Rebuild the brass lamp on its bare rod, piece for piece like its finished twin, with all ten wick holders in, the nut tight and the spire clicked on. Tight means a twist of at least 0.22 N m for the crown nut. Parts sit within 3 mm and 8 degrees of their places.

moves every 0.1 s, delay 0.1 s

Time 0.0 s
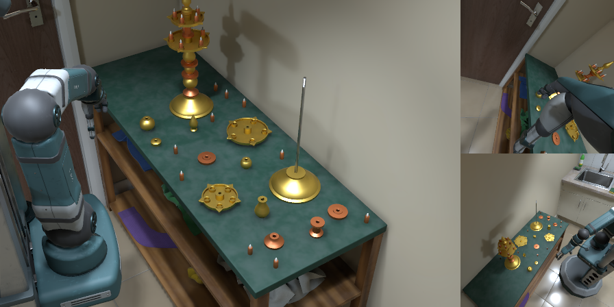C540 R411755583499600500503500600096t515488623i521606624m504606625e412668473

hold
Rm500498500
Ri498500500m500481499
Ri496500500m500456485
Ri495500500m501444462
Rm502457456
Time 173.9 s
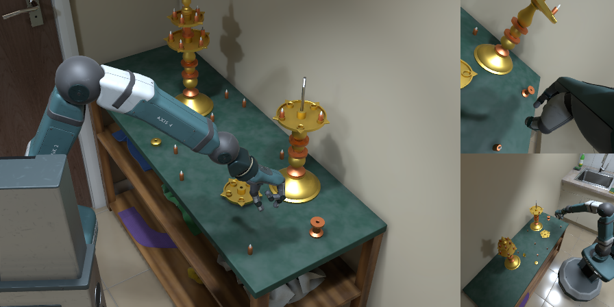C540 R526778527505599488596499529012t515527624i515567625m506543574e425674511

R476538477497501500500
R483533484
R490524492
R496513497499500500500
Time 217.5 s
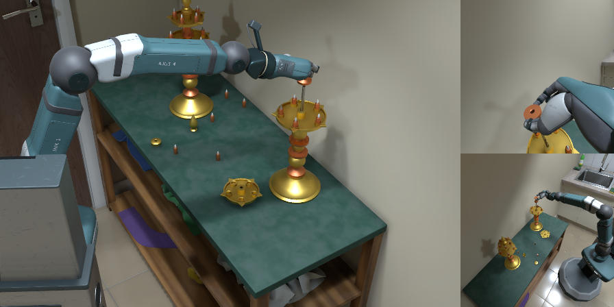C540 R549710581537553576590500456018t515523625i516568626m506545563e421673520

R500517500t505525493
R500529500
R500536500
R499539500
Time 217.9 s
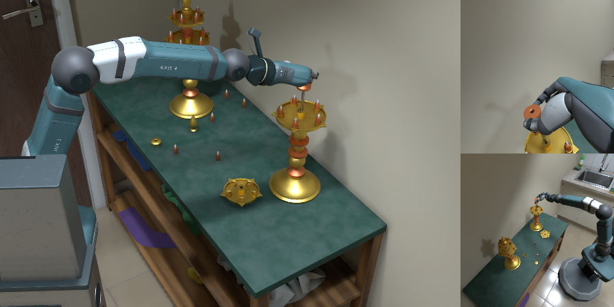C540 R549717581537553576590500456018t516523625i516568626m506545563e422674520

R499535500
R499526500
R499517500
R499507500
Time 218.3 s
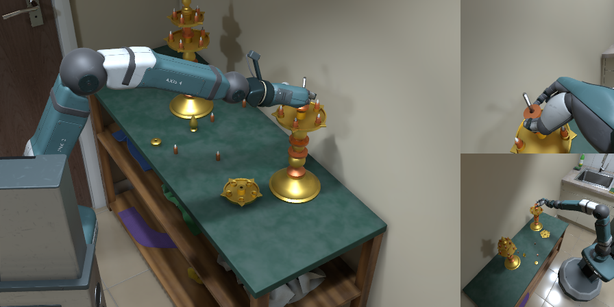C540 R549732581537553576590500456018t516523625i516568626m506545563e426675522

hold
hold
R500500500t502519495i502482494
Rt501507499i501494499
Rt500499500i500501500
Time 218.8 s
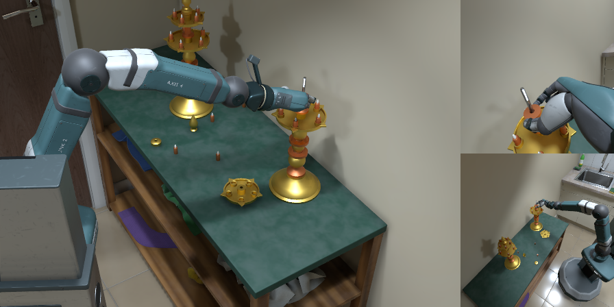C540 R549734581537553576590500456018t516523625i516568626m506545563e426676522

Rt500497500i500503500
Rt500495500i500505500
Rt500490499i500511499m500499505
Rt500493500i500509500m500498507
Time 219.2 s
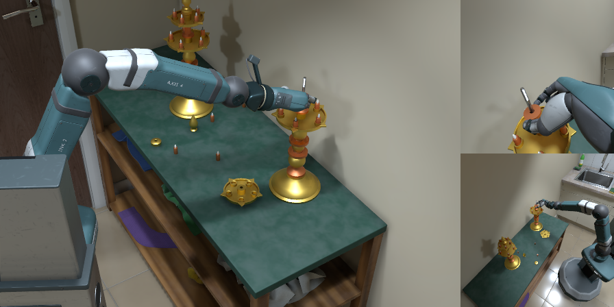C540 R549734581537553576590500456023t516520625i516572626m506545563e426676522

Rt499496500i499505500m500498508
Rt499500500m500500506
Rm500501505
R499499498
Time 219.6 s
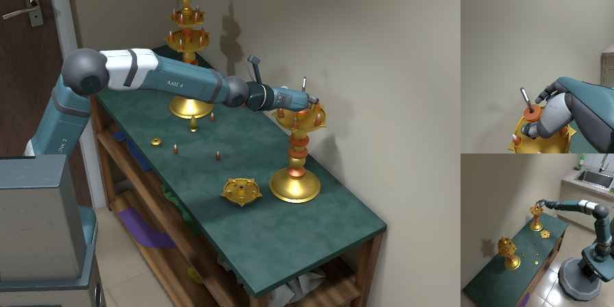C540 R549734581537553576590500456033t516513625i515580626m506542570e426676522

R493495489500501500500
R486491478500502500500
R478494471500503500500
R473504469499503500500
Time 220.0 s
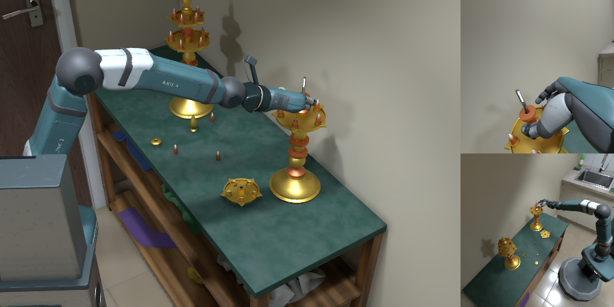C540 R546732577539553575589500454033t515514624i515580626m506544574e423674520

R469519472498502501500
R466531476498501501500
R466540482497500501500
R468545488497499502500
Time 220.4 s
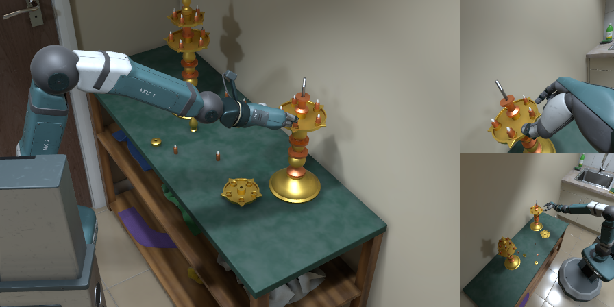C540 R533738565541554573587500451033t515514624i515580626m506544574e413670515

R472548495497498502500
R475551501497497502500
R478552505497496502500
R479553507497496502500
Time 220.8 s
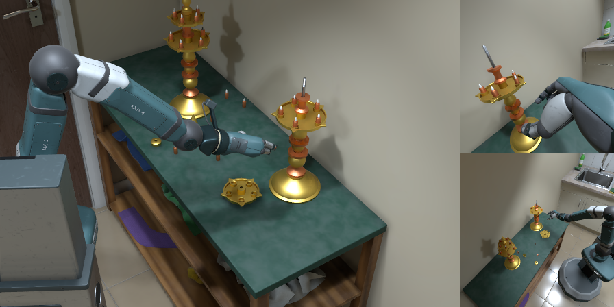C540 R521758562538558572588499453033t515514624i515580626m506544574e414670515

R480553509498496502500
R481552511498496502500
R483551511497495502500
R485549511497495501500
